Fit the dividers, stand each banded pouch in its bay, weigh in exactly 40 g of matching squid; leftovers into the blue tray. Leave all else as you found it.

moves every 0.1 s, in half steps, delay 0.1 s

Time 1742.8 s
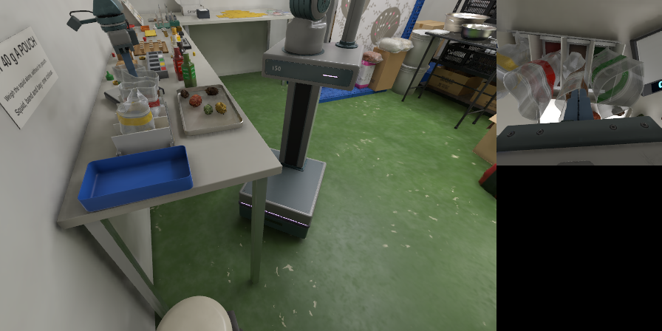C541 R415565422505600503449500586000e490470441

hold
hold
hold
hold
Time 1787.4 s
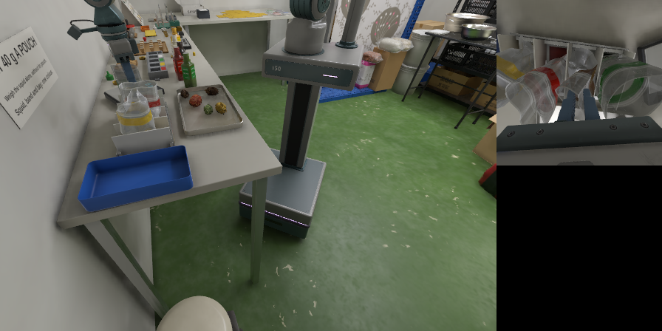C541 R415569419503600502447500585013e489473440

hold
hold
R500498500
hold
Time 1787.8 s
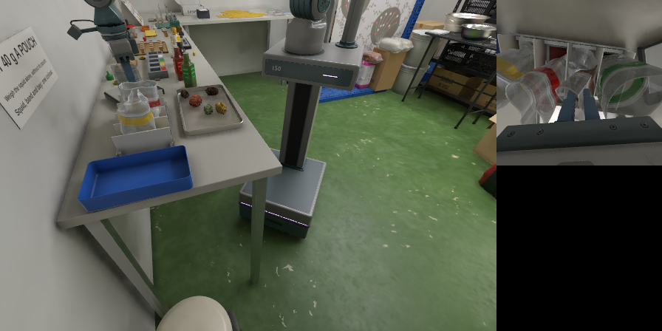C541 R415569419503600502447500585013e489473440

hold
hold
hold
hold
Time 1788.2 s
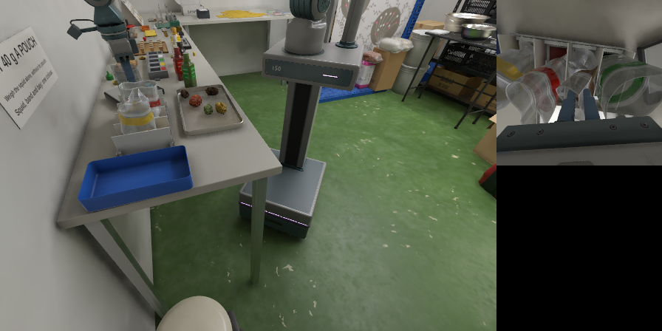C541 R415569419503600502447500585013e489473440

hold
hold
hold
hold
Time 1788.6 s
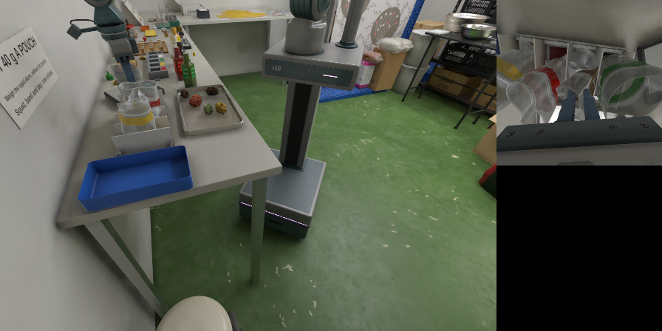C541 R415569419503600502447500585013e489473440

hold
hold
hold
hold
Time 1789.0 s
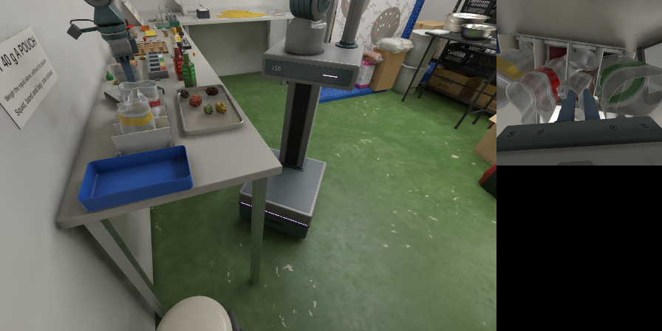C541 R415569419503600502447500585013e489473440

hold
hold
hold
hold
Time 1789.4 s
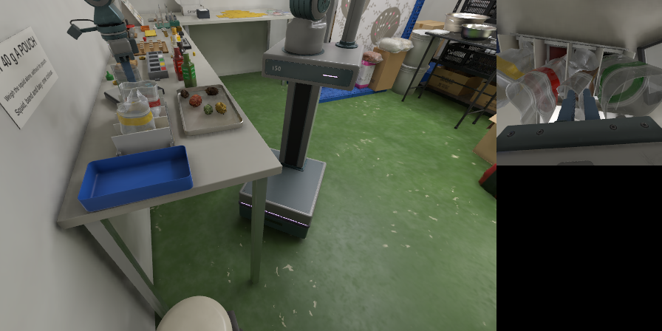C541 R415569419503600502447500585013e489473440

hold
hold
hold
hold
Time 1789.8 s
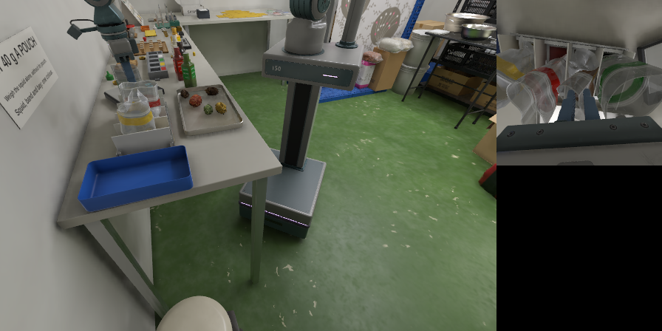C541 R415569419503600502447500585013e489473440

hold
hold
hold
hold
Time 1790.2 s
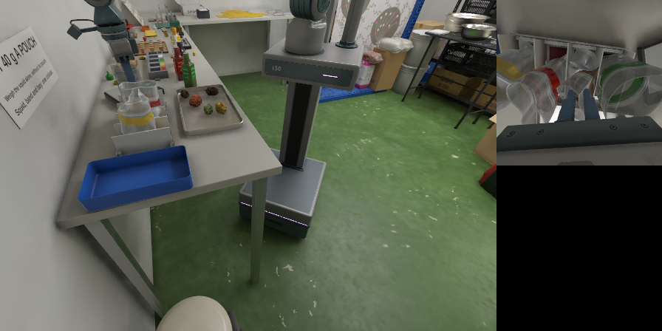C541 R415569419503600502447500585013e489473440

hold
hold
hold
hold
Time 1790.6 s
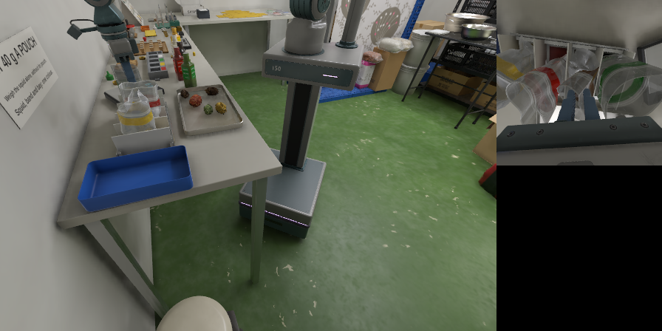C541 R415569419503600502447500585013e489473440

hold
hold
hold
hold
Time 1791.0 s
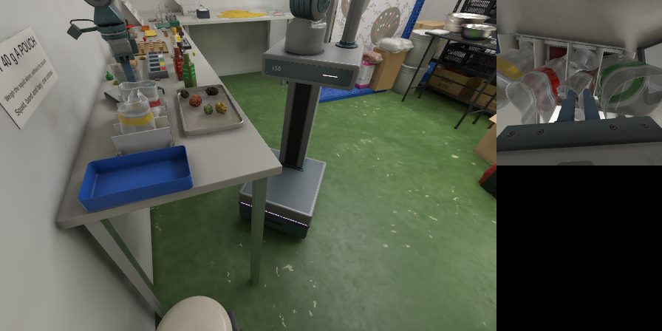C541 R415569419503600502447500585013e489473440

hold
hold
hold
hold
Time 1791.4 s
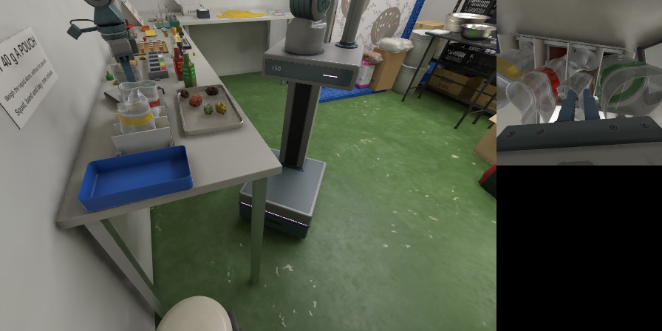C541 R415569419503600502447500585013e489473440

hold
hold
hold
R505502502499500503500
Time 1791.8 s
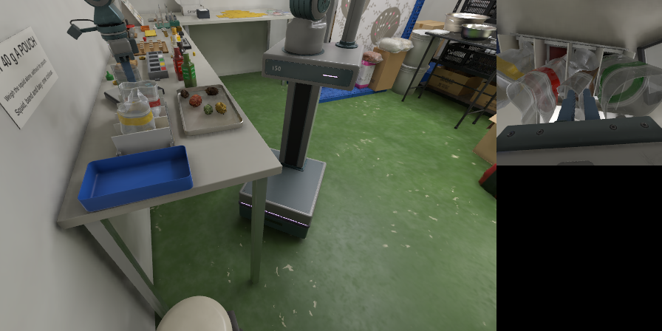C541 R415569419503600502447500585013e489473440

R512504503497500503500
R515502504497500503500
R514502503497500503500
hold
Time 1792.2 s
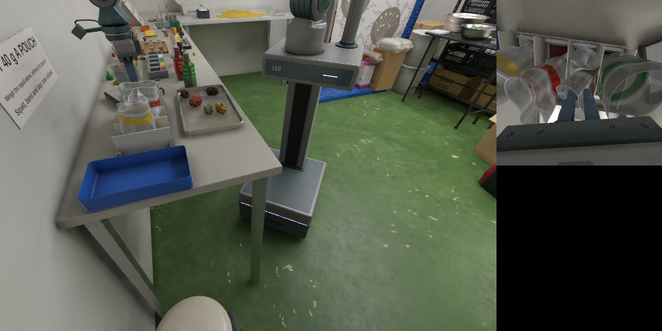C541 R416570419501600500447500585013e491470440

hold
R501500502
R501500502
hold
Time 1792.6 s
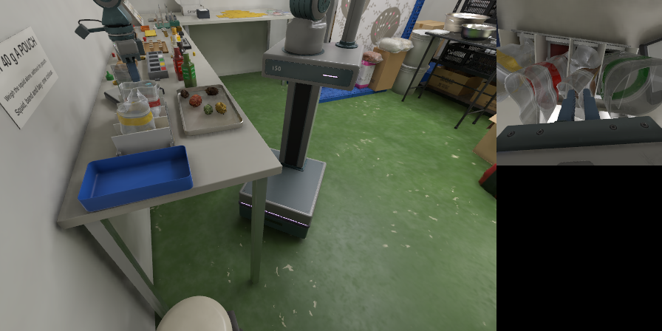C541 R417570419500600500447500584013e492469440

hold
hold
hold
hold
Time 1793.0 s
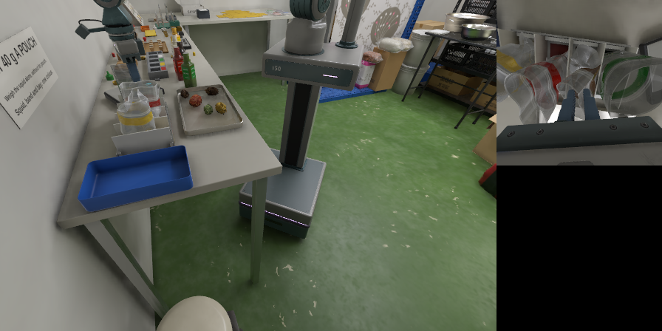C541 R418570419500600500447500585013e492469440

hold
hold
hold
hold
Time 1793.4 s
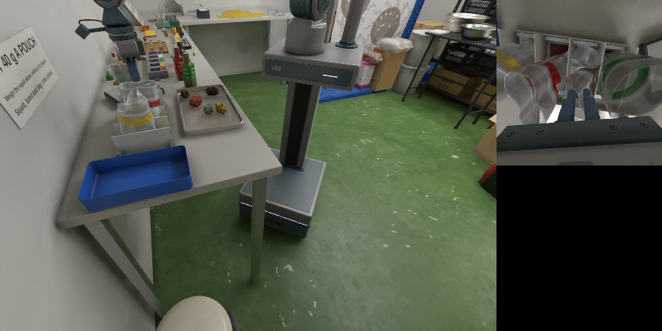C541 R418570419500600500447500585013e492469440

hold
hold
hold
hold
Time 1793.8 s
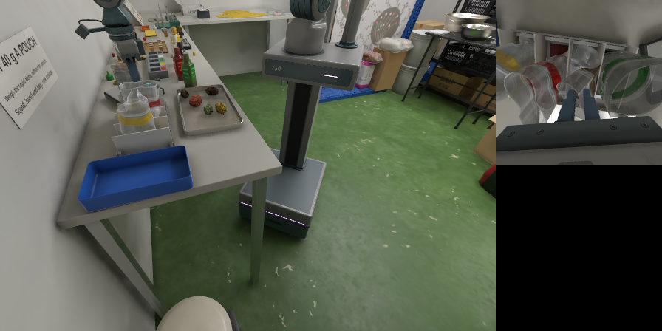C541 R418570419500600500447500585013e492469440

hold
hold
hold
hold
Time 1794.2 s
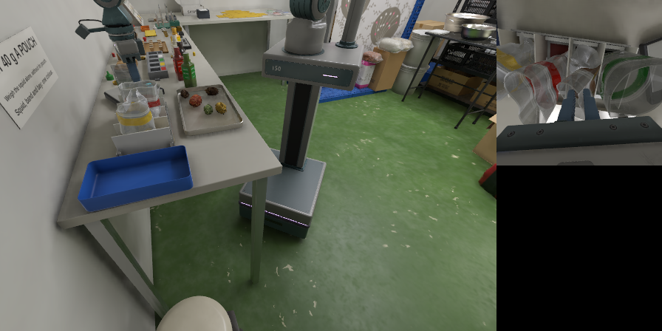C541 R418570419500600500447500585013e492469440

hold
hold
hold
hold
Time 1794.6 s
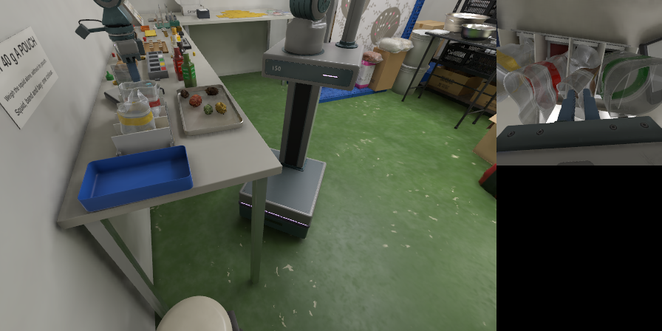C541 R418570419500600500447500585013e492469440

hold
hold
hold
hold
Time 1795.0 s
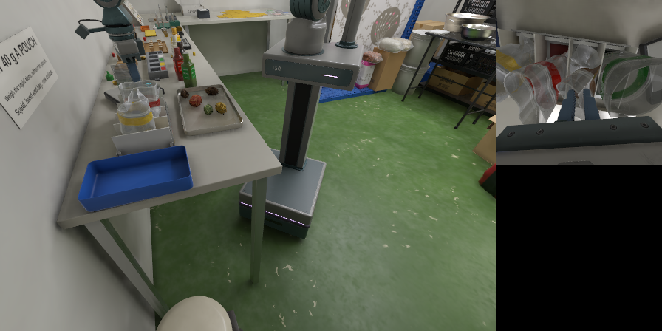C541 R418570419500600500447500585013e492469440

hold
hold
hold
hold
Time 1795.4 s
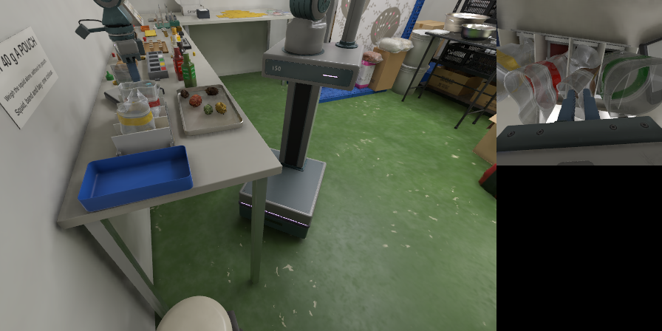C541 R418570419500600500447500585013e492469440

hold
hold
hold
hold
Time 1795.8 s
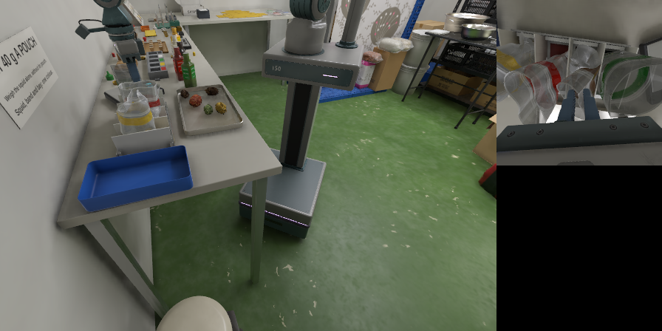C541 R418570419500600500447500585013e492469440

hold
hold
hold
hold
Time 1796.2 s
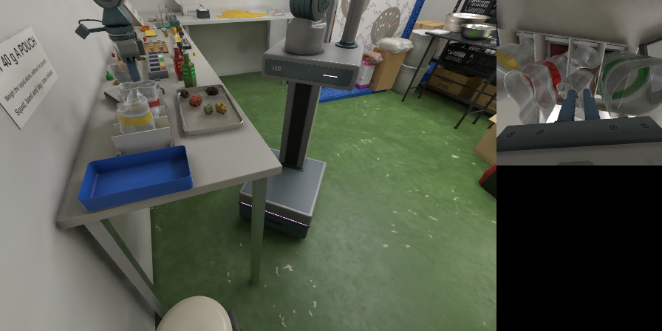C541 R418570419500600500447500585013e492469440

hold
hold
hold
hold
